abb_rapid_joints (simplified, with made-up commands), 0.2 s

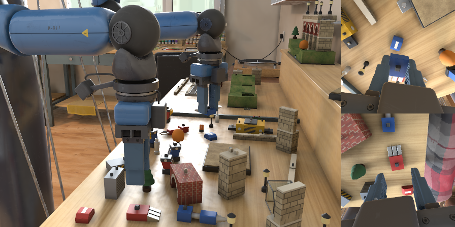R joints 12 -20 111 0 -92 -19, 307 -266 890, 0 -1 -100, 12 -99 0, 44. L joints -14 -7 100 -1 -94 -28, 383 140 891, 0 1 -100, -67 -74 -1, 29. Torso joints 832. Base. Camera 461 -747 1138, -19 94 -29, 98 20 0
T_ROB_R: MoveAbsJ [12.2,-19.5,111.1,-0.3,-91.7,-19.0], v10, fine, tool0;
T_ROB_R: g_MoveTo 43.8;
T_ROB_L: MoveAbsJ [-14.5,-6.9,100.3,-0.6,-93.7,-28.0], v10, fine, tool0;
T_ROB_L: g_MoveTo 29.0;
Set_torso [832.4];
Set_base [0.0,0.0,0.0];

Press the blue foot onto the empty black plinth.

T_ROB_L: MoveAbsJ [-22.2,-0.4,93.6,-0.2,-93.2,-5.8], v400, fine, tool0;
T_ROB_L: g_MoveTo 1.2;
Set_base [0.1,-0.1,0.0];
